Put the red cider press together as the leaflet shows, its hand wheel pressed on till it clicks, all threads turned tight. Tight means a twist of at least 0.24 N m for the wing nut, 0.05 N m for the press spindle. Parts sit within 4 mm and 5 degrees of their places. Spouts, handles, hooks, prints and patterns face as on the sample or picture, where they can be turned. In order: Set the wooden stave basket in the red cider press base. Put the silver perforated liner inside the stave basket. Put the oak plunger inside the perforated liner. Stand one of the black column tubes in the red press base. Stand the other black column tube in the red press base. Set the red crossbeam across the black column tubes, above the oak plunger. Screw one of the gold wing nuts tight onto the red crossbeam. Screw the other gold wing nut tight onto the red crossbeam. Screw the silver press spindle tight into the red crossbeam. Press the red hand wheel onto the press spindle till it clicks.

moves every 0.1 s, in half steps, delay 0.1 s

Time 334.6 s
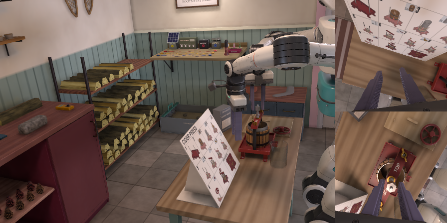C520 R593644608500600500600500498032e630580674 L555640535500600500498500600041e579548468

R500500500500394500500
R500500500500396500500
R500500500500396500500
R500500500500394500500
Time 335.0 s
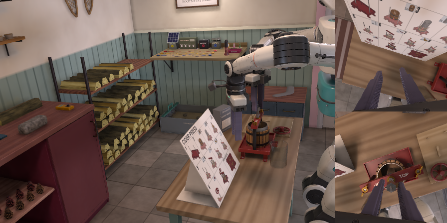C520 R593644608500600500572500569032e630578674 L555640535500600500498500600041e579548468

R500500500500394500500
R500500500500396500500
R500500500500404500500
R500500500500418500500
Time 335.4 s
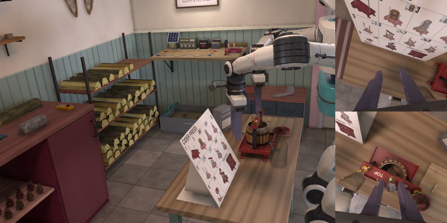C520 R593644608500600500503500600032e630576674 L555640535500600500498500600041e579548468

R500500500500444500500
R500500500500474500500
hold
hold
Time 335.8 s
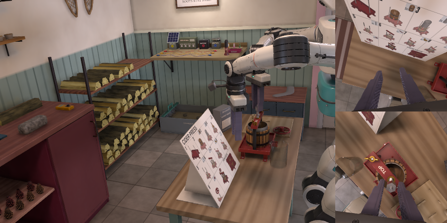C520 R593644608500600500469500595032e630575674 L555640535500600500498500600041e579548468

R500498500500500500484
hold
R500500500
hold
hold
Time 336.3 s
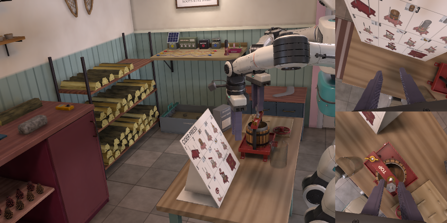C520 R593644608500600500468500595032e630575674 L555640535500600500498500600041e579548468

hold
R500500500500516500500
R500500500500544500500
R500500500500572500500e498498498
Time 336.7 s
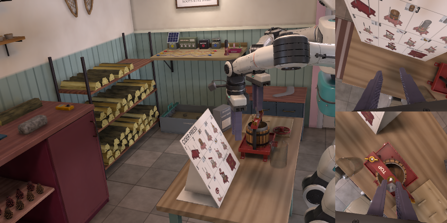C520 R593644608500600500473500596020e630576674 L555640535500600500498500600041e579548468

R500500500500594500500
R500500500500604500500
R500500500500608498500
R500500500500608498500
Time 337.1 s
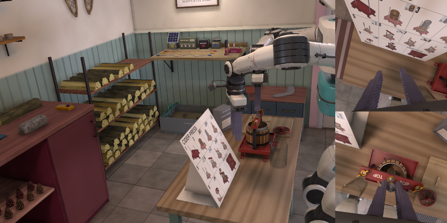C520 R593644608500600500537500593020e630576674 L555640535500600500498500600041e579548468

R500500500500608500500
R500500500500608500500
R500500500500608500500
R500500500502608500500
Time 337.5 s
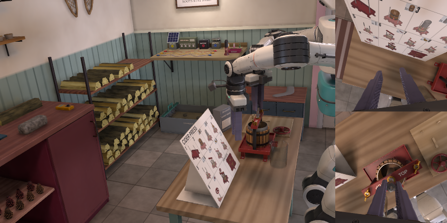C520 R593644608500600500593500538020e630579674 L555640535500600500498500600041e579548468

R500500500500608500500
R500500500500608500500
R500502500500608500500
R500502500500608500500e500508498
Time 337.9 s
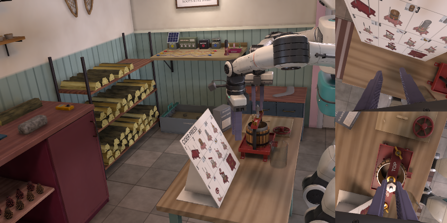C520 R593644608500600500591500459020e631581673 L555640535500600500498500600041e579548468

R500502500500608500500
R500502500500610500500
R500500500500610500500
R500500500500608500500
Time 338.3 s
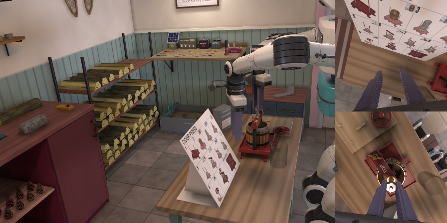C520 R593644608500600500533500405020e631583673 L555640535500600500498500600041e579548468

R500500500500608500500
R500500500500608500500
R500500500500608498500
R500500500500608500500e500508498
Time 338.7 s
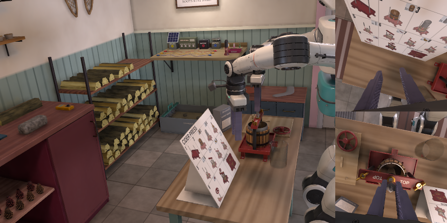C520 R593644608500600500463500407020e631587672 L555640535500600500498500600041e579548468

R500500500500608500500
R500502500500600500500
R500502502500588500500
R500502500500562498500
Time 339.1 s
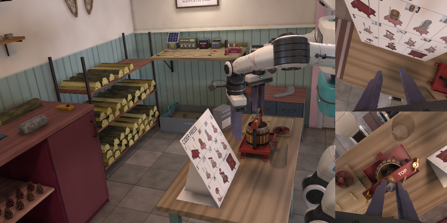C520 R593645608500600500408500460023e632589672 L555640535500600500498500600041e579548468

R500502500500532498500
R500502500500510500504
hold
hold
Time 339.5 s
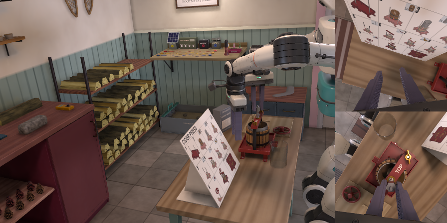C520 R593645608500600500400500496022e632590671 L555640535500600500498500600041e579548468

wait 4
R500502500500500500510
hold
hold
hold
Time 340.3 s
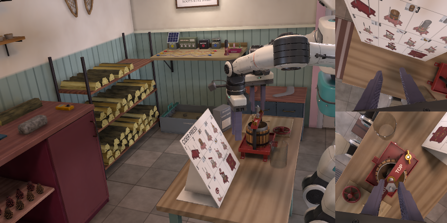C520 R593645608500600500400500496032e632590671 L555640535500600500498500600041e579548468

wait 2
R500488500
R502472500500500500511
R509450506e495454513
R519442518e505432527
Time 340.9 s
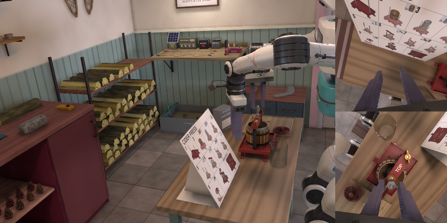C520 R594641608500600500400500496033e631589671 L555640535500600500498500600041e579548468

R542468543e537442548
R567508563
R574540568
R569560563
